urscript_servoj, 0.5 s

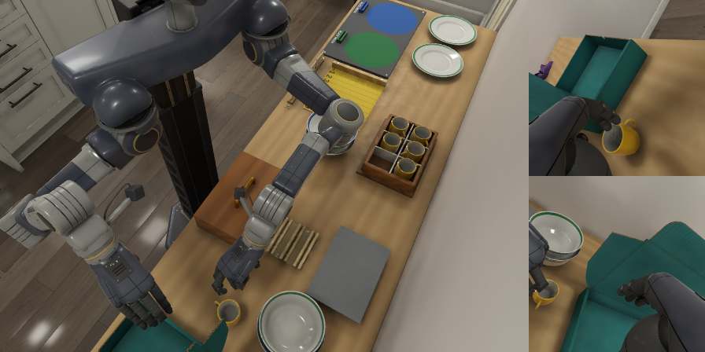R joints 89 76 -46 112 82 -100 12, 377 -402 1127, 0 0 -100, 100 0 0, 96, tips 15 -12 123, 21 106 124, 4 106 125, -13 107 122, -28 104 102. L joints -9 80 -80 67 85 -58 -29, 438 -228 971, 17 -2 -99, 16 99 1, 83, tips 15 3 125, 24 -95 125, 6 -96 126, -10 -40 66, -21 -39 60. Torso joints 587. Base. Camera 690 -391 1877, -38 38 -84, 70 72 0
servoj([1.5617, 1.3244, -0.7955, 1.9556, 1.4236, -1.7506, 0.2168]) # right
rq_move(0) # right
set_thumb([0.015, -0.012, 0.123]) # right
set_index([0.021, 0.106, 0.124]) # right
set_middle([0.004, 0.106, 0.125]) # right
set_ring([-0.013, 0.107, 0.122]) # right
set_little([-0.028, 0.104, 0.102]) # right
servoj([-0.1627, 1.3918, -1.4037, 1.1723, 1.4766, -1.0048, -0.5102]) # left
rq_move(34) # left
set_thumb([0.015, 0.003, 0.125]) # left
set_index([0.024, -0.095, 0.125]) # left
set_middle([0.006, -0.096, 0.126]) # left
set_ring([-0.010, -0.040, 0.066]) # left
set_little([-0.021, -0.039, 0.060]) # left
set_torso([0.587])
set_base([0.000, 0.000, 0.0000])

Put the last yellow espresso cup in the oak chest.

servoj([1.5598, 1.3262, -0.7947, 1.9575, 1.4246, -1.7515, 0.2210]) # right
servoj([-0.4479, 1.3837, -1.2875, 0.6833, 1.5950, -1.0187, -0.9309]) # left
rq_move(35) # left
set_index([0.024, -0.096, 0.125]) # left
set_base([0.000, 0.000, 0.0001])
